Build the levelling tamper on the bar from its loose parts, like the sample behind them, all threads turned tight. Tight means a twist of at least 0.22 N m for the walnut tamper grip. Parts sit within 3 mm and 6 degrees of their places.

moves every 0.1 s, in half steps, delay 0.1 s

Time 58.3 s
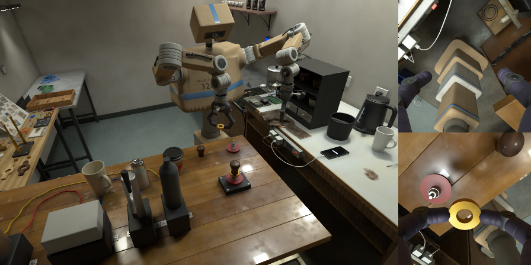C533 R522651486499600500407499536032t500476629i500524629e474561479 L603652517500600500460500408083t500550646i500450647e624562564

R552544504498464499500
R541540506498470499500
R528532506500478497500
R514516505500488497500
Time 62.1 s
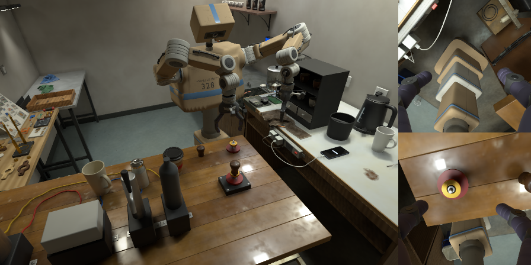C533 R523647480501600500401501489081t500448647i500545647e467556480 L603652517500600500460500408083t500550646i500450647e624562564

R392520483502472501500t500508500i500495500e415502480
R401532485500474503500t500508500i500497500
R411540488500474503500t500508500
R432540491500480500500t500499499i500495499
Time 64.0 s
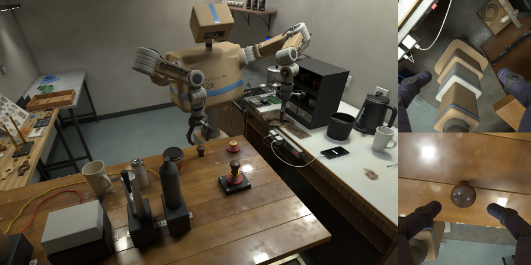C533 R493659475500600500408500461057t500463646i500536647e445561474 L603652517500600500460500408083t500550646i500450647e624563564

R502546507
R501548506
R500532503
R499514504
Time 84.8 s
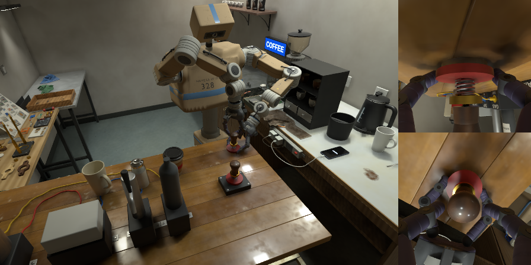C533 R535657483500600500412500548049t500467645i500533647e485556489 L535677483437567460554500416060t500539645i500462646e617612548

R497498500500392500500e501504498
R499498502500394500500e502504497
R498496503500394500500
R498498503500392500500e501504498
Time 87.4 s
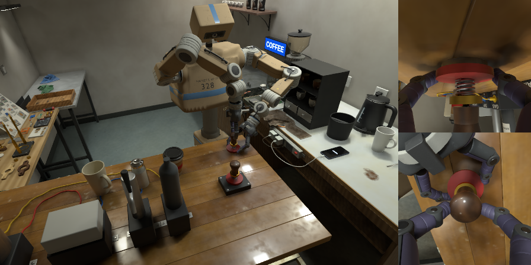C533 R535657483499600500496500400032t500477645i500525646e486556490 L535677483437567460554500416060t500539645i500462646e617612548

R497498500501604498500
R497498500500608500500
R497498500499610502500
R497498500500610500500
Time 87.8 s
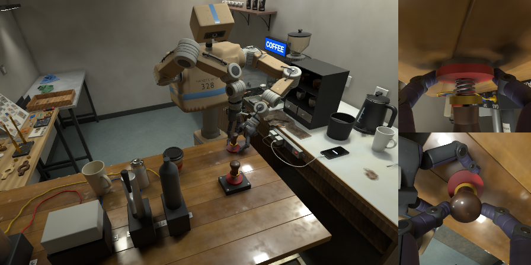C533 R535657483500600501427501432032t500477645i500525646e484560486 L535677483437567460554500416060t500539645i500462646e617612548

R496498502500610500500
R496498502500612500500
R496498502500610500500
R496498502500610500500
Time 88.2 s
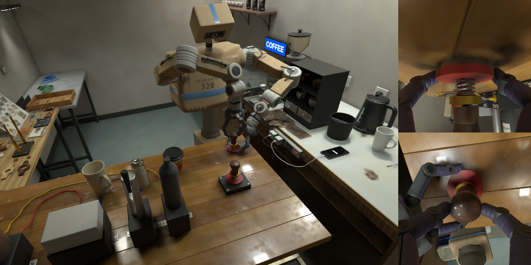C533 R535657483501600501400501505032t500477645i500525646e483564482 L535677483437567460554500416060t500539645i500462646e617612548

R495500504500610500500
R495500504499610502500
R495498504499610502500
R495500504500608500500e504504501
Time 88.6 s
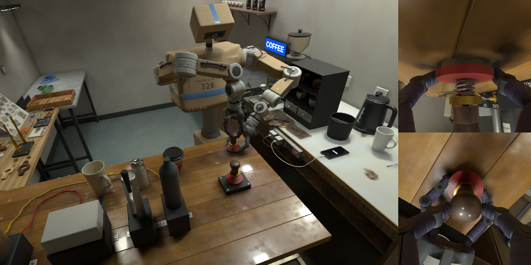C533 R534657483501600499435501576032t500477645i500525646e483569479 L535677483437567460554500416060t500539645i500462646e617612548

R495500504500610500500
R495498504500610500500e505498504
R496500505500612500500
R496500505500610500500e506498505
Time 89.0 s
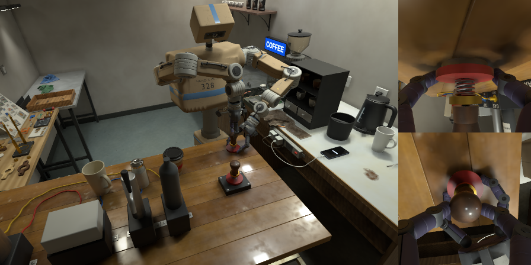C533 R534657483501600499510501600032t500477645i500525646e483569480 L535677483437567460554500416060t500539645i500462646e617612548

R496500505502610501500
R496498505500608500500e506498505
R496498505500610500500e505500504
R498500506500610500500e505498504
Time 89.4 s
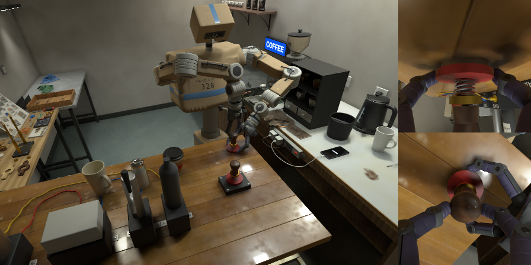C533 R534657483500600499579501561032t500477645i500525646e483568480 L535677483437567460554500416060t500539645i500462646e617612548

R498500506500608500500
R498498506500610500500e505498504
R499498504500610500500
R499500504500610500500e504504501
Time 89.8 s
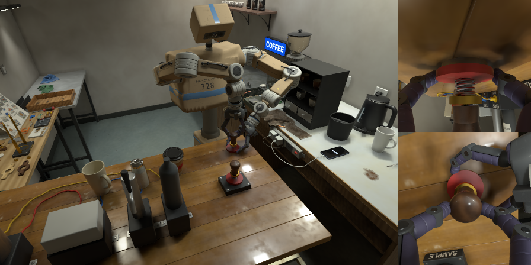C533 R534657483499600499599501487032t500477645i500525646e483569480 L535677483437567460554500416060t500539645i500462646e617612548

R499498504500612500500e504504501
R499498504500604500500
R500498503500566500500
hold
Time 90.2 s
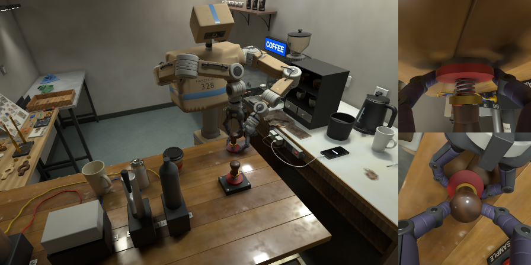C533 R534657483499600500569501427032t500477645i500525646e484570479 L535677483437567460554500416060t500539645i500462646e617612548

R499498504500504500500
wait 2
Rt500529487i500457477
R499498502501496498500t500510497i500483495
R500500503500486500500t500499500i500501500
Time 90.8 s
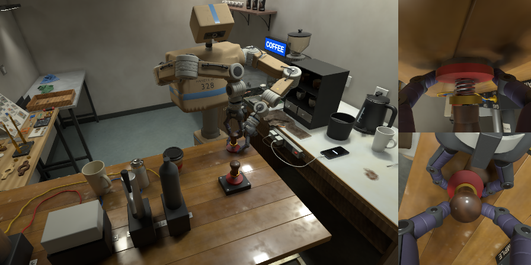C533 R534657483500600500568500427033t500476645i500525646e483570479 L535677483437567460554500416060t500539645i500462646e617612548

R500500503500472500500t500497500i500503500
R500500503500440500500t500496500i500505500e506488509
R499500502500410500500t500493500i500506500
R499498502500394500500t500493500i500504500
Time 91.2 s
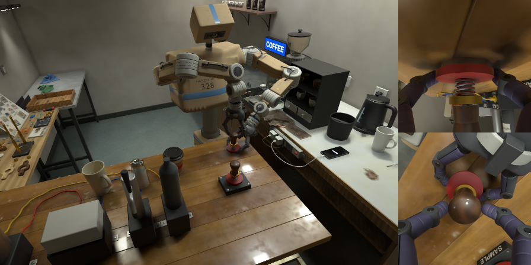C533 R535657483499600500592501460043t500471645i500530646e484568481 L535677483437567460554500416060t500539645i500462646e617612548

R499498502500392500500t500496500
R496496502500392500500e505478514
R496496502500390500500
R498498503500390500500t500500501
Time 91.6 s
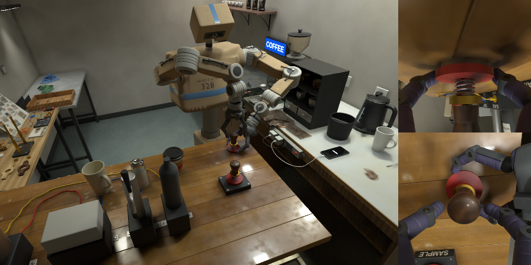C533 R535657483500600499593501537049t500467645i500532646e484563483 L535677483437567460554500416060t500539645i500462646e617612548

R498498503500392500500e505482516
R499496502500394500500
R499498502500392500500
R497498500500392500500
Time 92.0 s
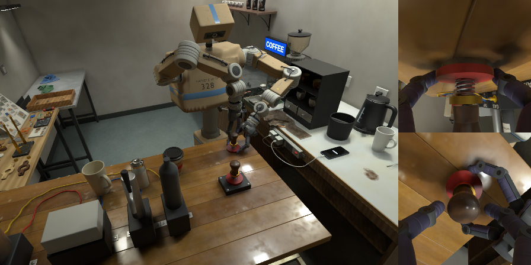C533 R535657483500600499539501592049t500467646i500532646e485560486 L535677483437567460554500416060t500539645i500462646e617612548

R496498502500390500500e507482518
R498498503500392500500
R498496503500394500500e502496504
R499496502501392498500e498506493
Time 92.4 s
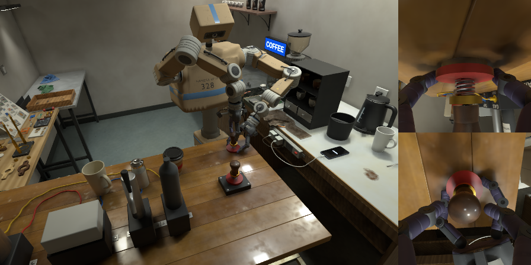C533 R535657483500600500460500592049t500467646i500532646e486556489 L535677483437567460554500416060t500539645i500462646e617612548

R497498500501394498500
R499498502500390500500e501504498
R498498503498392499500e501508496
R498498503498392499500
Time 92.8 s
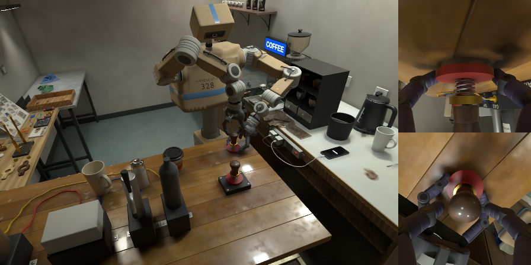C533 R535657483501600500407500537049t500467646i500532646e485557489 L535677483437567460554500416060t500539645i500462646e617612548

R499498502500392500500e501504498
R497496500500392500500
R497498500500392500500e502506497
R498498503500392500500e504508495
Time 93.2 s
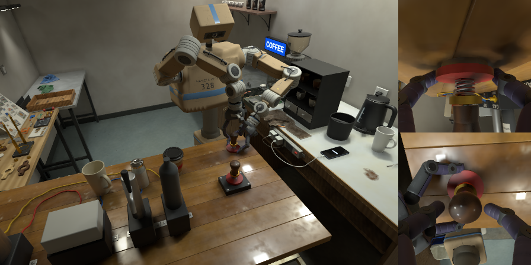C533 R535657483500600501409501460049t500467646i500532646e485557489 L535677483437567460554500416060t500539645i500462646e617612548

R498498503500392500500
R499498502500392500500e503504500
R498498503500390500500
R497498500500390500500e502506497
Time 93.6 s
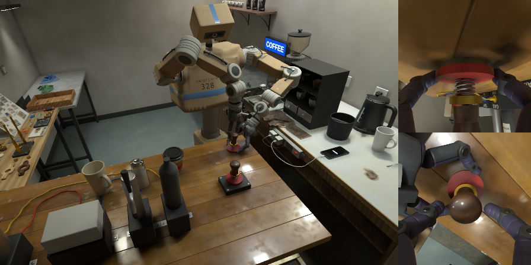C533 R535657483500600501465501406049t500467646i500532646e486557489 L535677483437567460554500416060t500539645i500462646e617612548

R497496500500400500500
R499498502500436500500
R498498503
hold
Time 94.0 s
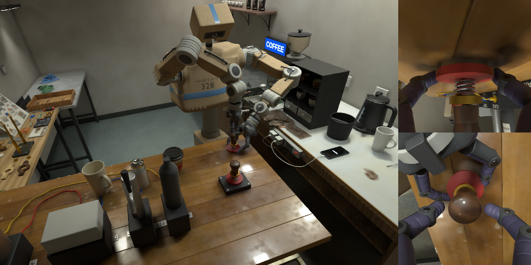C533 R535657483499600501513501401049t500467646i500532646e486556490 L535677483437567460554500416060t500539645i500462646e617612548

hold
Rt500505500i500495501
hold
Rt500506500i500495500
Rt500506500i500494500
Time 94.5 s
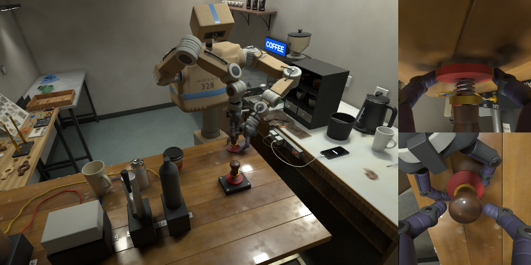C533 R535657483499600501512501401041t500471646i500529647e486556490 L535677483437567460554500416060t500539645i500462646e617612548

Rt500506500i500499500
Rt500507498i500489497
Rt500522491i500467486
Rt500534482i500450471
R499498502500506500500t500538479i500447465
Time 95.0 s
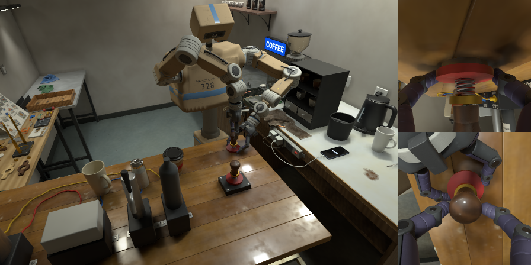C533 R535657483499600501512501401034t500476646i500526646e486556490 L535677483437567460554500416060t500539645i500462646e617612548

R499498502500544500500t500538479i500446465
R497498500500584500500
R497498500500606500500
R497498500500608500500
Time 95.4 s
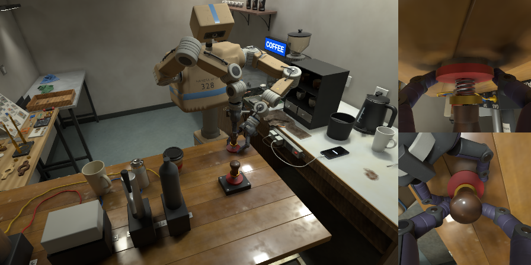C533 R535657483500600501471501404033t500477645i500526646e485559487 L535677483437567460554500416060t500539645i500462646e617612548

R496498502498610499500
R496498502498610499500
R496498502500612500500
R496498502500612500500
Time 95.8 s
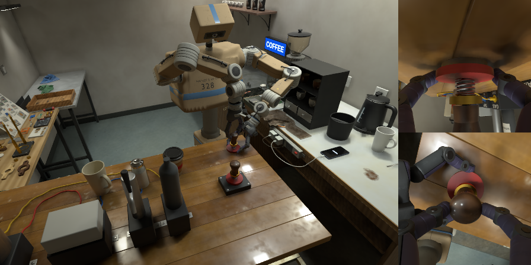C533 R535657483501600500411501454033t500477645i500526646e484563483 L535677483437567460554500416060t500539645i500462646e617612548

R496498502500608500500
R496498502500610500500e502518491
R496498502500612500500
R495498504500608500500
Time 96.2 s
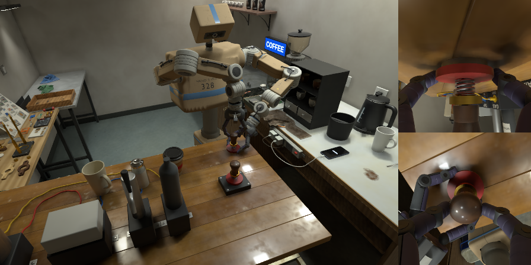C533 R535657483501600500405501532033t500476645i500526646e483567480 L535677483437567460554500416060t500539645i500462646e617612548

R495498504500610500500e502516494
R496498505500612500500e504504501
R496498505500612500500
R496498505500610500500e506502502
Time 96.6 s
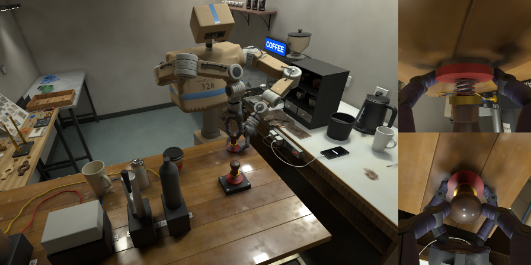C533 R535657483501600499457501590033t500476645i500526646e483569479 L535677483437567460554500416060t500539645i500462646e617612548

R498498503500610500500e505500504
R496498505500610500500e506496505
R499498504500610500500
R499498504500610500500e505500504
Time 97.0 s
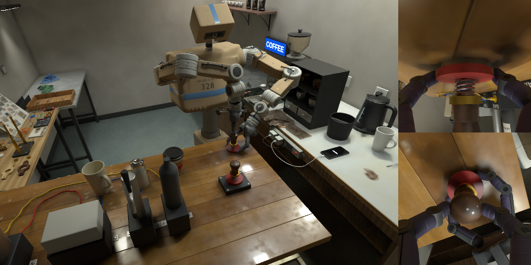C533 R534657483500600499536501593033t500476645i500526646e483569480 L535677483437567460554500416060t500539645i500462646e617612548

R499498504500610500500
R499498504500608500500e503500502
R499498504500612500500e503500502
R499498504500612500500e503498502
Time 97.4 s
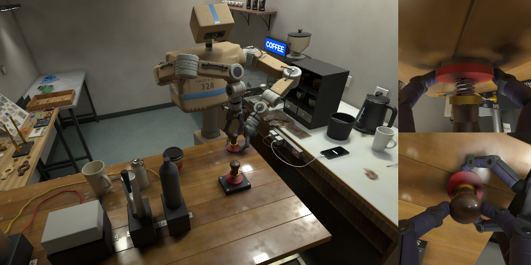C533 R534657483499600499592501539033t500476645i500526646e484569480 L535677483437567460554500416060t500539645i500462646e617612548

R499498504500610500500e503502500
R500498503500610500500e500500500
R500498503500610500500
R500498503500604500500
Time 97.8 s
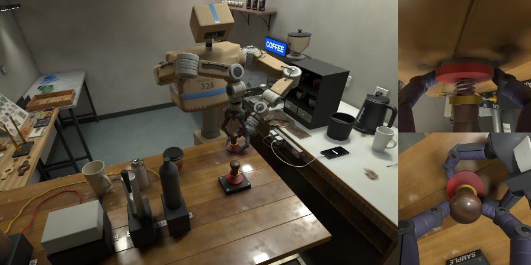C533 R534657483499600500592501461033t500476645i500526646e484569480 L535677483437567460554500416060t500539645i500462646e617612548

R499498502500568500500
hold
hold
R498498503500500500500
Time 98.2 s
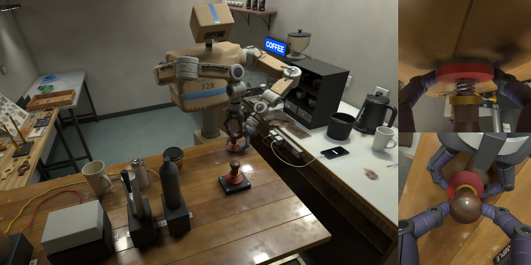C533 R535658483499600500570501428033t500476645i500526646e484571479 L535677483437567460554500416060t500539645i500462646e617612548

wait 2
Rt500529486i500456477
R499498502500496500500t500511497i500483496
R499496502500488500500t500499500i500501500
R499496502500472500500t500497500i500503500e504488508
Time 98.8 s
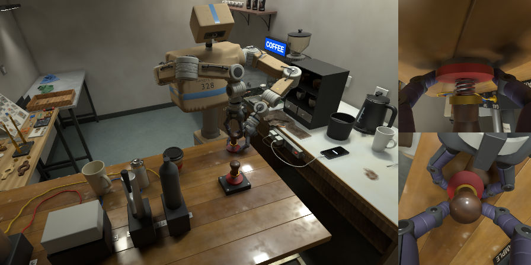C533 R535657483499600500571501430034t500475646i500526647e484571479 L535677483437567460554500416060t500539645i500462646e617612548

R499498502500440500500t500496500i500505500
R499498502500410500500t500493500i500506500
R498498503500394500500t500493500i500504500
R496496502500390500500t500496500i500502500
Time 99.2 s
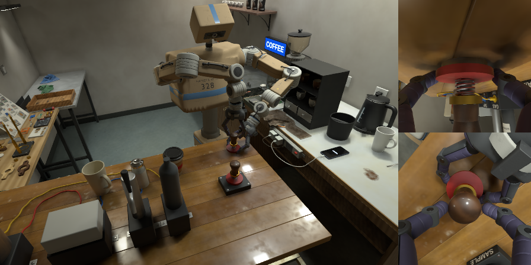C533 R535657483499600500596501472046t500469646i500532647e484568481 L535677483437567460554500416060t500539645i500462646e617612548

R496496502500388500500t500499500e502476514
R498498503500390500500
R498498503500390500500
R499498502500390500500
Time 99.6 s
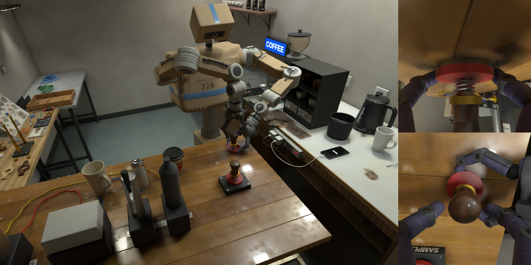C533 R535657483499600499586501551049t500466646i500533647e484563484 L535677483437567460554500416060t500539645i500462646e617612548

R499496502500392500500e503480515
R496498502500390500500
R496498502500390500500
R499498502500390500500e505484516
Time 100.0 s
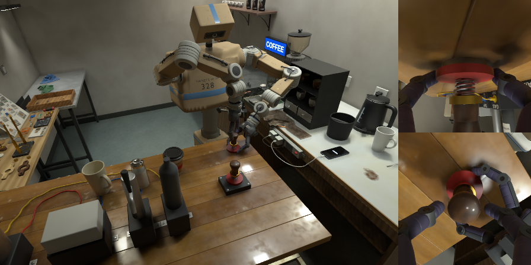C533 R534657483500600499524501597049t500467646i500533647e485559487 L535677483437567460554500416060t500539645i500462646e617612548

R499496502500390500500
R498496503500388500500e502494507
R496498502501388498500
R497498500501392498500e500502497
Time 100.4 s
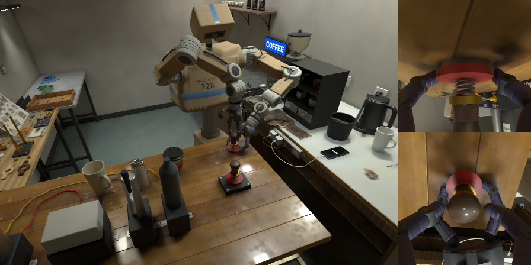C533 R535657483500600500446501584049t500467646i500533647e485557489 L535677483437567460554500416060t500539645i500462646e617612548

R499498502500390500500e501506496
R499498502500390500500
R498498503500390500500e501504498
R496496502498388499500e501506496
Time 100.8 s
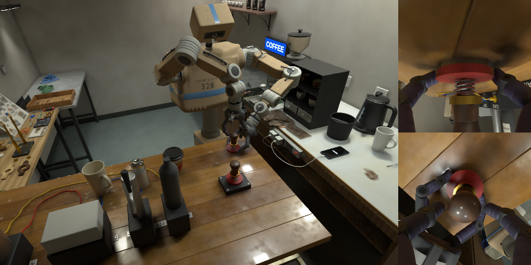C533 R535657483500600501402500520049t500467646i500533647e485557489 L535677483437567460554500416060t500539645i500462646e617612548

R497498500500390500500
R499498502500390500500e503504500
R498498503500390500500
R496498502500390500500e502506497
